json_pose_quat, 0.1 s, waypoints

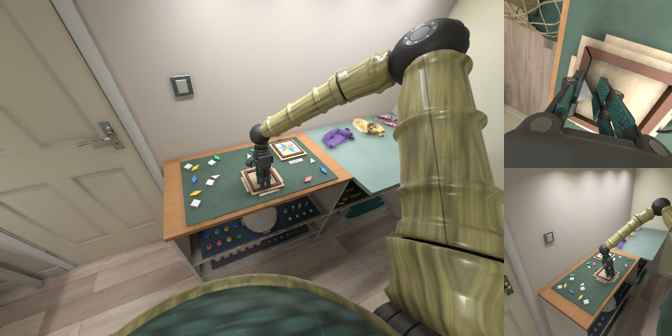R 662 -144 50, -27 -6 -96, 94 22 -28, 27. Base. Camera 132 -12 642, 73 -10 -68, -14 -99 0
{"arm": {"position": [0.662, -0.144, 0.050], "rotation": [0.088, -0.615, -0.776, 0.108], "gripper": 0.027}, "base": [0.000, 0.000, 0.000]}

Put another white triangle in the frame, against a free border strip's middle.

{"arm": {"position": [0.662, -0.144, 0.055], "rotation": [0.085, -0.619, -0.773, 0.106], "gripper": 0.038}}
